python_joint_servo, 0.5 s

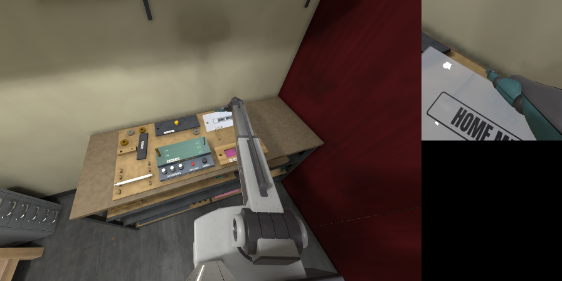R joints 7 79 276 25 -54 -25, 866 -5 845, -14 20 -97, 97 23 -9, 0, tips 66 95 79, 22 52 105, 6 28 76, -8 28 73, -32 51 106. Torso joints 686. Base. Camera 30 164 1658, 60 -6 -80, -9 -100 0
arm.servo_j([0.114, 1.386, 0.276, 0.442, -0.948, -0.438])
arm.gripper.move(0.000)
arm.move_thumb(0.066, 0.095, 0.079)
arm.move_index(0.022, 0.052, 0.105)
arm.move_middle(0.006, 0.028, 0.076)
arm.move_ring(-0.008, 0.028, 0.073)
arm.move_little(-0.032, 0.051, 0.106)
torso.move(0.686)
base.move(0.000, 0.000, 0.000)

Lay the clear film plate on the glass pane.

arm.servo_j([0.118, 1.366, 0.265, 0.495, -0.863, -0.497])
arm.move_thumb(0.064, 0.096, 0.080)
arm.move_index(0.022, 0.042, 0.084)
arm.move_middle(0.005, 0.036, 0.080)
arm.move_ring(-0.010, 0.035, 0.077)
arm.move_little(-0.030, 0.060, 0.092)
